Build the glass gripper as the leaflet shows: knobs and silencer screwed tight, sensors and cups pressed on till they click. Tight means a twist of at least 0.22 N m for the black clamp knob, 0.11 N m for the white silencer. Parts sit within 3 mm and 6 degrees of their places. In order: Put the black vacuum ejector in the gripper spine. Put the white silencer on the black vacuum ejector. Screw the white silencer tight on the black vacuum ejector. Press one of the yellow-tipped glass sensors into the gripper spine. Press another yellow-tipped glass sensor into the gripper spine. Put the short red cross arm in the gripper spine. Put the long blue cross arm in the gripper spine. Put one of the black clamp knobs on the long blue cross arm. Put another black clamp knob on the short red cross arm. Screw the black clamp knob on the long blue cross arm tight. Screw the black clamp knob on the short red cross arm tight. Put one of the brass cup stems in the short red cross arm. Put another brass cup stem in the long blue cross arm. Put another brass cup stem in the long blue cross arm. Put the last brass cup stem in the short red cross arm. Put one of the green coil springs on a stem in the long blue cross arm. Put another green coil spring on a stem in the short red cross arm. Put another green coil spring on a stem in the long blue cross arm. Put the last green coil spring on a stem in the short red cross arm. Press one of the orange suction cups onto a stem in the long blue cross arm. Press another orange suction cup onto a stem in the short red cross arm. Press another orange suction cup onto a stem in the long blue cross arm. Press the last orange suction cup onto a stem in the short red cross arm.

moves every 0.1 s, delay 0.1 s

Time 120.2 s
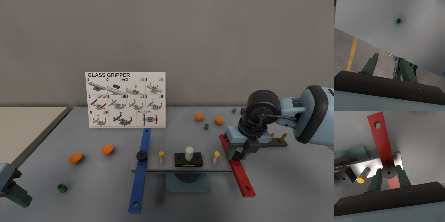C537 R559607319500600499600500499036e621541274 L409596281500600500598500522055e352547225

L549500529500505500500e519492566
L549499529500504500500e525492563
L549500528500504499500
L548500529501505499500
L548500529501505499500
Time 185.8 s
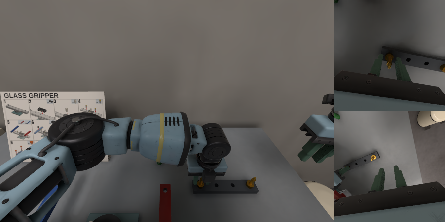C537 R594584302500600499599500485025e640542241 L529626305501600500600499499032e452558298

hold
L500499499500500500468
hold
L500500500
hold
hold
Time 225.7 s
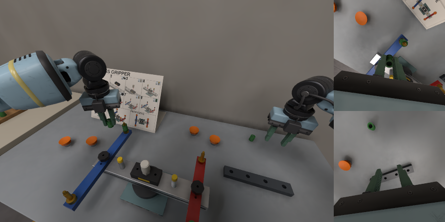C537 R599604334499600499587500450041e631550262 L446589340500600501599500511019e391541288

R509528547501515499500 L488499451499513500500
R508528544501515500500 L488500453499512500500
R508525541501514500500 L489499456499511500500
R507524534501511500500 L489499455499511500500
R505523526500509499500 L488500453499512500500
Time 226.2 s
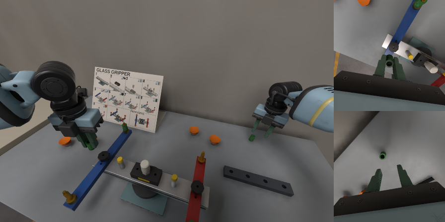C537 R604619358500600499571499429041e614556280 L439588316500600501599500489019e375542275

R503516516501506499500 L488500451499512500500e477500471
L488500450499512500500e479498470
R501501501 L490504458499510500500
R500500500500500500500 L494511472499507500500
L497512486499504500500
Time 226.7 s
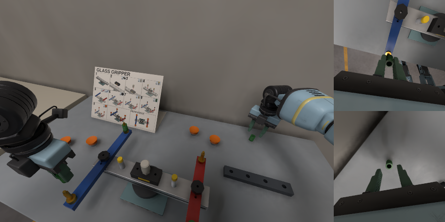C537 R605624363500600500565500424041e604559287 L433589292500600501595500470019e363542260

hold
hold
hold
L500500500
L500501500
L499502499
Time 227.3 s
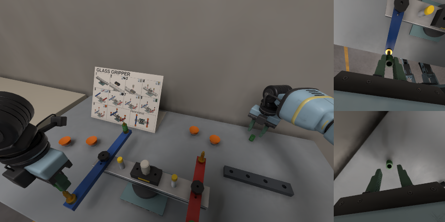C537 R605624363500600499565499424041e604559287 L433591290500600500594500467019e362544258

L499503497
L499503497
L500503498
L500503498
L500504498
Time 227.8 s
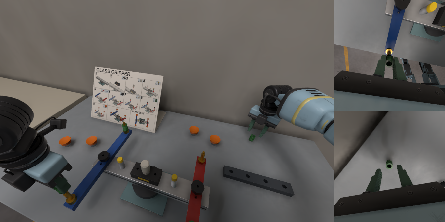C537 R605624363500600499565499424041e604559287 L432593288500600500595500467019e361544257

L499504499
L499505500
L500505500
L500505500
L500505500
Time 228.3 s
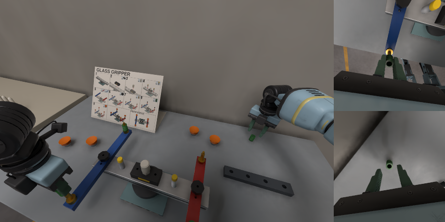C537 R605624363500600499565499424041e604559287 L432595288500600500594500467019e361545256

L500505500
L500505500
L500505500500500501500
L500505500
L500505500
